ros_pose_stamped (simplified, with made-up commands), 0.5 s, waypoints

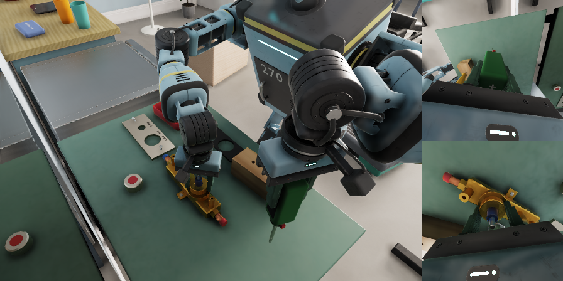R 501 78 903, 0 0 -100, 68 -74 0, 50. L 499 327 1137, -1 0 -100, 93 -37 -1, 42. Base. Camera 767 456 1517, -45 -56 -69, -79 61 2
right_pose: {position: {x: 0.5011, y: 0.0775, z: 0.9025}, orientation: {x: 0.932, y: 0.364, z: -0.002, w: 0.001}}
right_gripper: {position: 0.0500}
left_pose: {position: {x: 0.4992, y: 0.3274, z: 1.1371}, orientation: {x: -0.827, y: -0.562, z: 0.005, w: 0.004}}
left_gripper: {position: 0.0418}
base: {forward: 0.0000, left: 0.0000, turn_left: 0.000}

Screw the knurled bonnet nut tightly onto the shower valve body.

right_pose: {position: {x: 0.5001, y: 0.0769, z: 0.9025}, orientation: {x: 0.951, y: 0.309, z: -0.003, w: 0.001}}
right_gripper: {position: 0.0405}
left_pose: {position: {x: 0.4990, y: 0.3271, z: 1.1382}, orientation: {x: -0.827, y: -0.562, z: 0.005, w: 0.004}}
left_gripper: {position: 0.0298}
